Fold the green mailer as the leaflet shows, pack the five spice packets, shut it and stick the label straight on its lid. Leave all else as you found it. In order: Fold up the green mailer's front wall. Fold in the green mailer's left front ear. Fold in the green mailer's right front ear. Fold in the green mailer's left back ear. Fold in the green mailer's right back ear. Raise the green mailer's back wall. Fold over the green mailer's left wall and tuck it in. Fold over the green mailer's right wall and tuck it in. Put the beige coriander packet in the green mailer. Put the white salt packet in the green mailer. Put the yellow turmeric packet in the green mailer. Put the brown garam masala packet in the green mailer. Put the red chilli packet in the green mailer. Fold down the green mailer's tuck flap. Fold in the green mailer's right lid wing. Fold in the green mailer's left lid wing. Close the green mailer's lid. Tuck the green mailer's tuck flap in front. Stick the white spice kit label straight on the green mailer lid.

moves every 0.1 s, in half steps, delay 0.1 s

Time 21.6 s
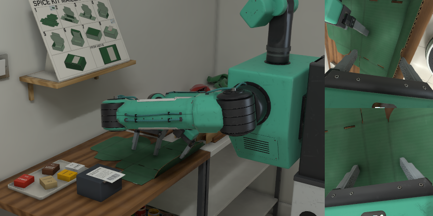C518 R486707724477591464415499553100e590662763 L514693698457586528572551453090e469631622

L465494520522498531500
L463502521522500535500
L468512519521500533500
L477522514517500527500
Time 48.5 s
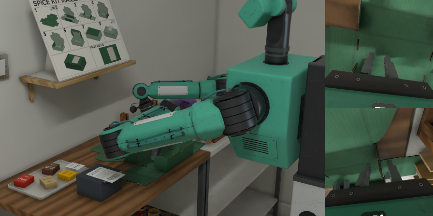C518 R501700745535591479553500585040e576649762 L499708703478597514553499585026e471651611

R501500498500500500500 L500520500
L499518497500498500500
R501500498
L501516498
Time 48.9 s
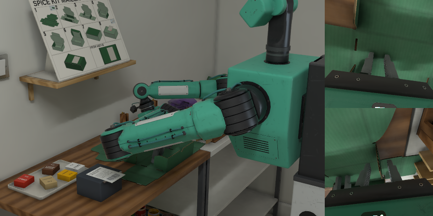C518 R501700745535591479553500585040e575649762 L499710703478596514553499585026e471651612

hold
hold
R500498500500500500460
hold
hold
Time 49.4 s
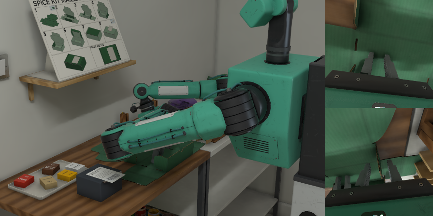C518 R501700745535591479553500585035e575649762 L499710703478596514552500585026e471651612

hold
hold
hold
R502496496505500509500
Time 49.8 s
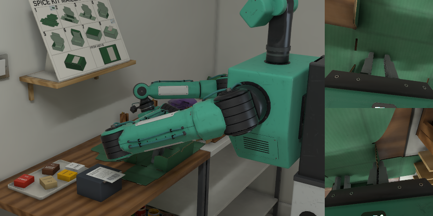C518 R501700745535591479552499585002e575649762 L499710703478596514552500585026e471651612

R505494493513500521500e532484527
R510492491519502532500e555480539
R513490490525500543500e570490539
R518490488529500549500
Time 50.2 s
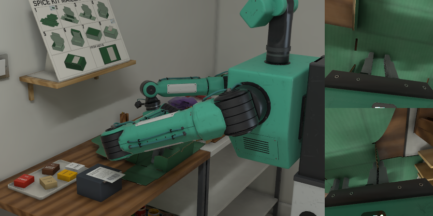C518 R503699744517598491553499585002e583646767 L499710703478596514552500585026e471652612

R519492486531500550500e582512527
R522494485532500553500e580522517
R522496485532498553500
R516496487523498538500
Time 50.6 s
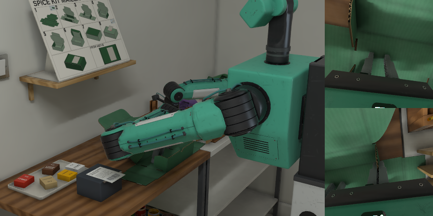C518 R507698741476596516553499585002e601648773 L499710703478597514553500585026e471652612

R508496492510498517500
hold
hold
R509500489500498500508
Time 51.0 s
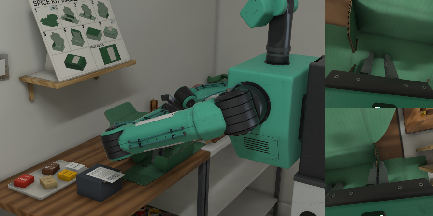C518 R509698740465591523553499585002e609650774 L499710703478597514553500585026e471652612

R520504483
R527512477
R527518477
R525524478
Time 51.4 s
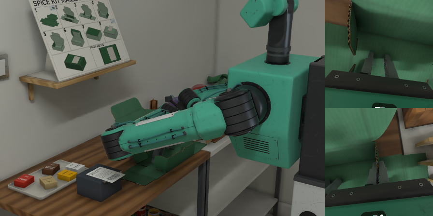C518 R513699738463590524554499584004e611651774 L499710703478597514553500585026e471652612

R521528481497498497500
R520532483497498497508
R517532486
R508532491
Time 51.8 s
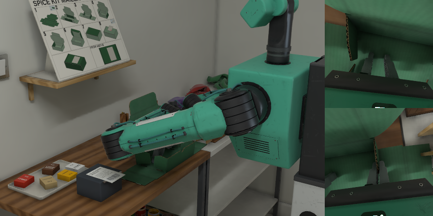C518 R517704735463590524553500585004e614653774 L499710703478597514553500585026e471652612

R504530495
R501522498
hold
hold
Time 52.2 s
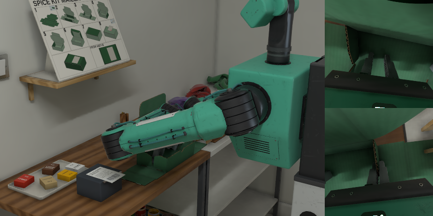C518 R518707734464590523553500585004e615655773 L499710703478597514553500585026e471652612

hold
R501514498501500498490 L497474497500500500482
R501518498 L498432495
L493404491e480452496
L487404479e476448485
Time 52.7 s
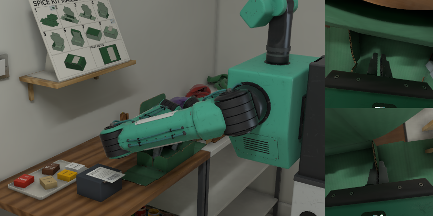C518 R518708734464591522553501585003e615655773 L499703703478597514553500585006e470649612

L467432455
L451466431
L444490417
L443502415
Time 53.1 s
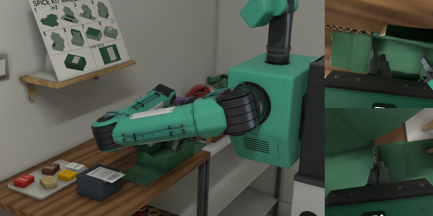C518 R518708734464591522553501585002e615655773 L492689694478597514553500585006e464641603

L443512415e484494400
L444520417e490492402
L446524418e497496401
L448528419e504500404
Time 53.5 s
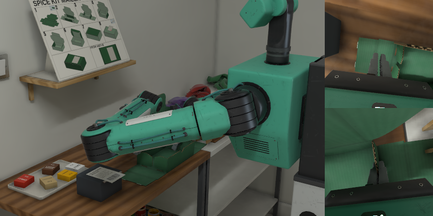C518 R518708734464591522553501585002e615655773 L479691675478597514553499585006e460640580

L452540425e509504413
L458550434
L475534461
L494510489
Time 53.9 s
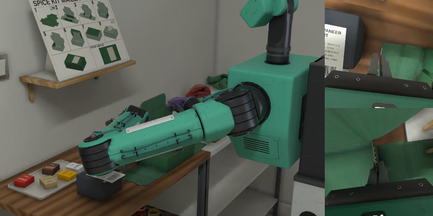C518 R518708734464591522553501585002e615655773 L469700659478597514553499585006e462641560

L500500500
hold
L501502498499500497500
L503516497491502485500
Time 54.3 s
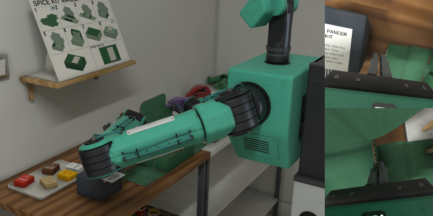C518 R518708734464591522553501585002e615655773 L468701657479597514553499585006e463641559

L505532498483504473500
L504534500482504471500
L502528501484502476500
L502524501492500488500
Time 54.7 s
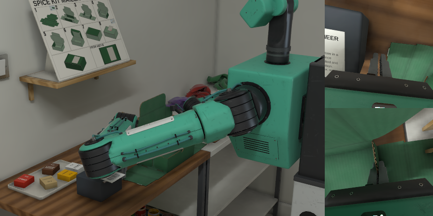C518 R518708734464591522553501585002e615655773 L468707657495600504554499584006e462643563

L504522502497500497500
L506518507
L510512513
L512510518
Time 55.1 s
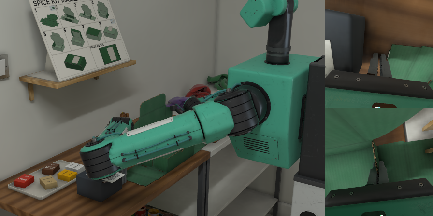C518 R518708734464591522553501585002e615655773 L469711657500600500554500584007e463645566

L515510520
L513510521
L516510524
L516508524505500498500
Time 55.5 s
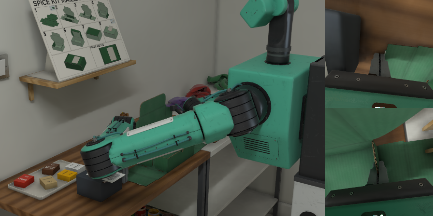C518 R517708734464591522554500584002e615655773 L470711659500600499554501584002e463645569

L515504522511500496500
L515496522517502490500e503502484
L514490519523502488500e504500471
L513482516526500485500
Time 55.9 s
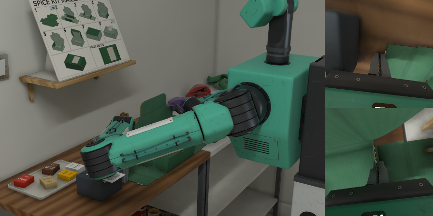C518 R518708735465591523555500584003e616655773 L471711660502600502554497584003e463645568

L514476517529502484500
L515476520529502484500
L519476526530502485500
L522474529534498491500
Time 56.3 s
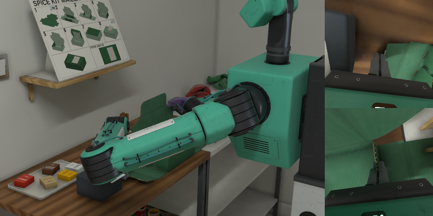C518 R518708735465591523555500584003e616655773 L471707661512598518552478582003e464646559

L523472532536496498500
L526466535529494508500
L529462539519492517500
L528460540506492522500
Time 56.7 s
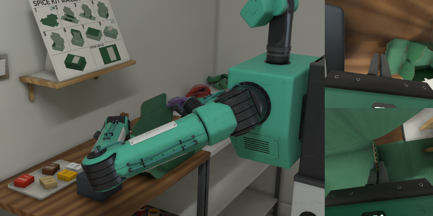C518 R518708735465591523555500584003e616655773 L474700666511591540549460577005e466647552

L529458543493494527500
L532462546477498527500e474478611
L530468548470500524500e477470629
L520480530478500515500
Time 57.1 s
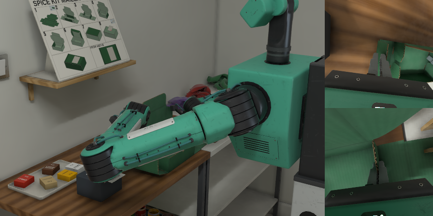C518 R518708735464591523554500584002e615655773 L482691677490594532553478582006e461643574

hold
hold
hold
hold
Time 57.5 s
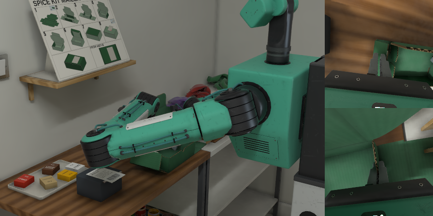C518 R518708735464591523554500584002e615655773 L483689679486596525554486583006e461642578

L499500502503500499540
L500500500508500497540
L500502500514498493540
L512506518518500488527
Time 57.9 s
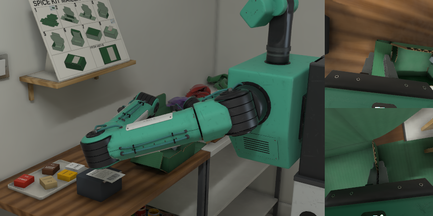C518 R518708735464591523554500584002e615655773 L483689679487595528554483583035e461642576

L524512536522500485500
L527516540523500486500
L523520534523500486500
L516524524524500484500
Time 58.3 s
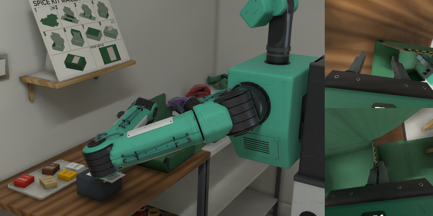C518 R518708735464591522554500584002e615655773 L487692686496591542551465579062e463649574

L511526515524500484500
L505518504515500489500
hold
hold
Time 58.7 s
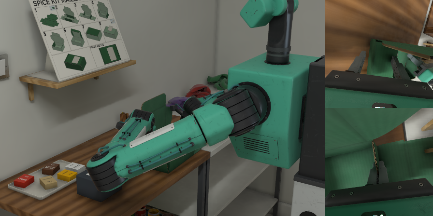C518 R518708735464591522554500584002e615655773 L489696689505582556546448572062e467656568

hold
L507498509509502495475
L514494519517502490500
L511496515
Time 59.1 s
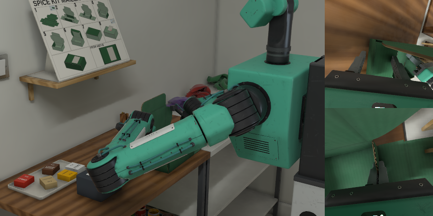C518 R518708735464591522554500584002e615655773 L490696691508580560545443569050e468658567

L505500509498498504500e496494515
L503506503485496515500
L502510501475494528500
L503514499470490544500
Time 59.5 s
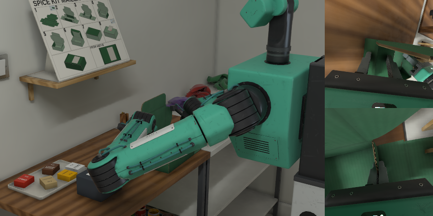C518 R518708735464591522554500584002e615655773 L491696693504581558546446571037e467656571

L499516497470488555500
L499518497475490559500
L500524496479492559500e508498582
L495534491490492550500e509506554
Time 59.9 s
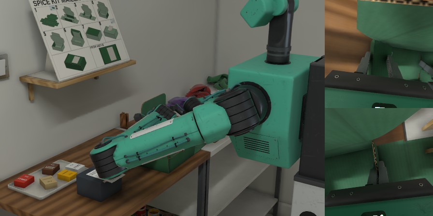C518 R518708735464591522554501584002e615655773 L492698693468585541554481582040e466654589

L493542486496496540500
L490544483495498522506
hold
hold
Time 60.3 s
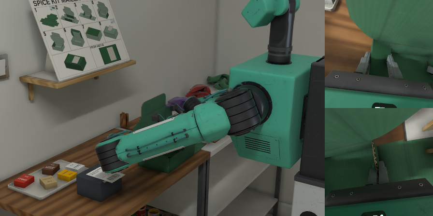C518 R518708735464591522553501585002e615655773 L492698694443570543555494583040e468655596

hold
hold
hold
hold
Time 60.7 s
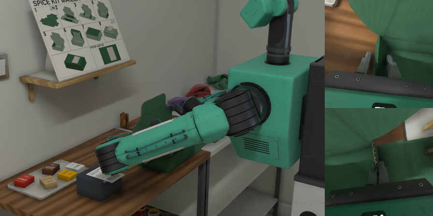C518 R518708734464591522554500584002e615655773 L491703692443573538554499584037e468657596

L496500494500500500470
L492502492
L492504492497498501500
L499508497
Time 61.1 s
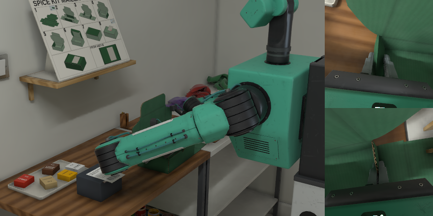C518 R518708734464591522553501585002e615655773 L490703691443573538554499584017e468656595

L501514503
L501522503
L501528503
L503534503
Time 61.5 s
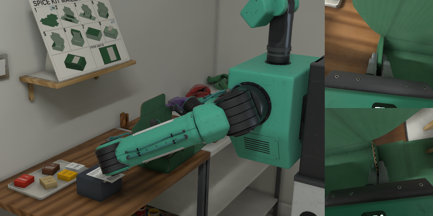C518 R518708734464591522553501585002e615655773 L490704691441572537553500585010e469657596

L503536503
L503536503
L502538505
L502538505e502508494
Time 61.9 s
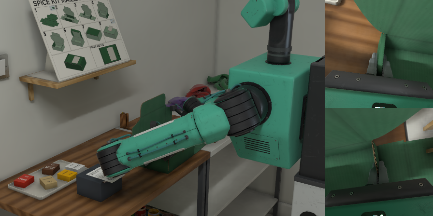C518 R518708734464591522553501585002e615655773 L490706690441573535552501586010e469658596

L502538505
L502540505
hold
hold
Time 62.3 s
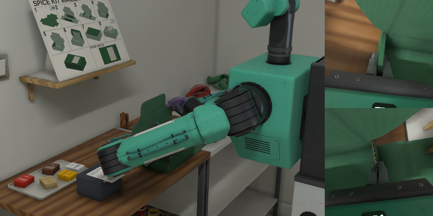C518 R518708734464591522553501585002e615655773 L490707690442574534552501586010e469658596

hold
hold
hold
R501516503503500499514 L499526506
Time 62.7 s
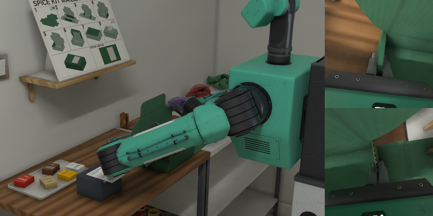C518 R518708734464591522553501585002e615655773 L490707690443575534552501586009e469658596

R502512501503500499506 L499516506
R509488495e500490504 L499510506
R516456487e500476511 L499504506
R526416485501502498500 L498500504
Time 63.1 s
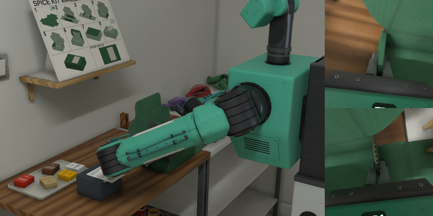C518 R518707734465591522553500585006e615654773 L490707691444576534553501585009e469658596

R531398478499504497500 L496498500
R518418484496502494500 L488498486
R499448493495500491500 L480500472
R488474508495500491500 L471502466e488488456
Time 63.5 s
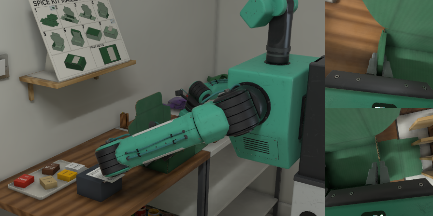C518 R524688730466592521554500584006e614648776 L489707690444574536554500584009e469658594

R486488522495500491500 L466502468e488484458
R487496536495502491500 L462502471e488486456
R488502543497502492500 L460502476e490488457
R488506549496500494500 L458502482e492488462
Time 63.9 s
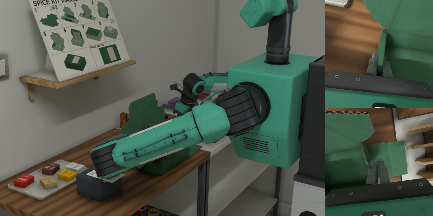C518 R520685736474595518554500584006e613644777 L482707683444574536554500584009e465654583

R486508553496500494500 L456502486e493488466
R486512557496500494500 L456502490e495490472
R486516557497500497500 L457502494e494490478
R488526554499500497500 L457502499e496492483
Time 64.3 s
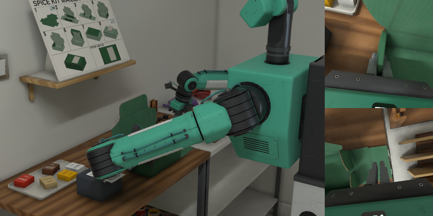C518 R518687747478596515554500584006e614643778 L474707681444574536554500584009e464652579

R491538546 L462504501e497494488
R498546530 L476506501
R504546515 L489510500
R504528506
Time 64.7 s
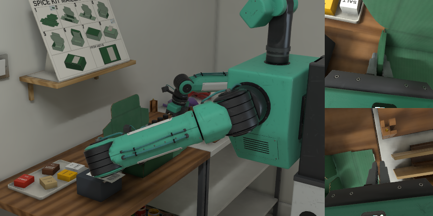C518 R516696757479597514554500584006e617645777 L467707681444575536554500584009e463649577

R502508501
hold
hold
R501516498491500485500
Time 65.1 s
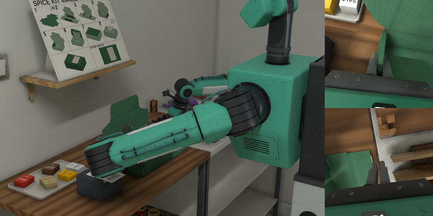C518 R516698758479597514554500584006e617646777 L467707681445575535554500584009e463649577

R501534498481500472500
R499534497482500471500e452506490
R499528497486500477500e458504491
R500522496492500488500
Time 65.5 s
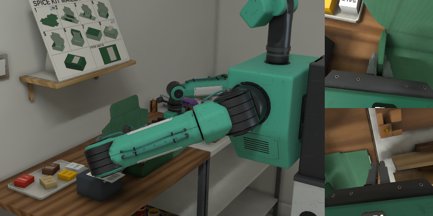C518 R516705758497600503554500584006e610647776 L467707681445576535554500584009e463649577

R500522496
R497518492
R494512489
R491506485
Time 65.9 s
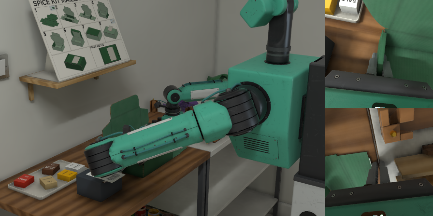C518 R515709757500600501554500584006e607649774 L467707681445575536554500584009e463649577

R489504480
R486504477
R483504473
R487502475495498502500
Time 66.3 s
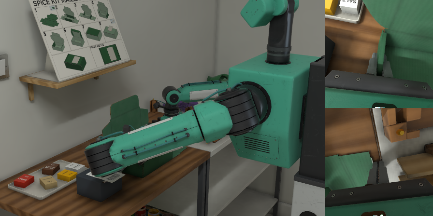C518 R515709756501600502555498584003e605650774 L467707681444575535554501584009e463649577

R490498478489498506500
R493492482479498513500
R493486482472498519500
R493480482469498522500
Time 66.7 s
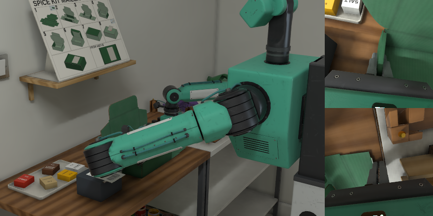C518 R514709755496600493555508583004e607650774 L466707680444576535553501584009e463649576

R492478479470498520500
R489478476473498517500
R486478472475498518500
R484476467482502521500
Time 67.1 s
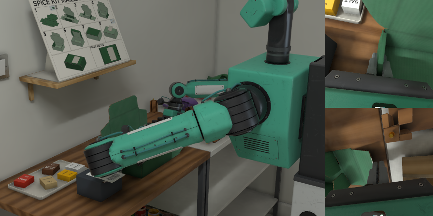C518 R513704754483595475552530580004e614651775 L466707680444576535553501584009e463649576

R481474463491506527500
R480468461502506525500
R480458465513508521500e507490505
R477454462522508514500
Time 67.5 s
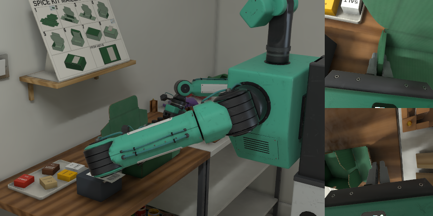C518 R509697747467591474550540577006e620651775 L466707680445576535554501584009e463649576

R472456458529506504500
R467462449533502490500
R467468449534500482500 L501506503507500505500
R479480467523500486500
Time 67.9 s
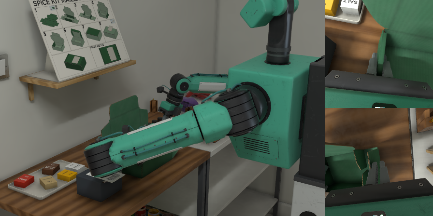C518 R503688737469595499553518583006e604648774 L466707680445575535554500584009e463649576

hold
L502506505
hold
R500500500500500500540
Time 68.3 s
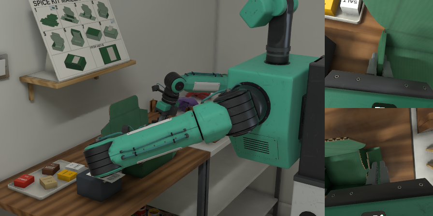C518 R502687736471596503553513583006e601647774 L466707680445575536554500584009e463649576

R500502500495500502540
R500502500488500508540
R491506485484502513533
R480510465481502514500
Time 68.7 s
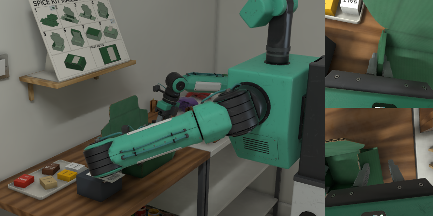C518 R501687735467594496553522582062e604649774 L466707680445575535554500584009e463649576

R474516459478500515500
R475520461476500516500
R482524471476500516500
R489528480476500516500
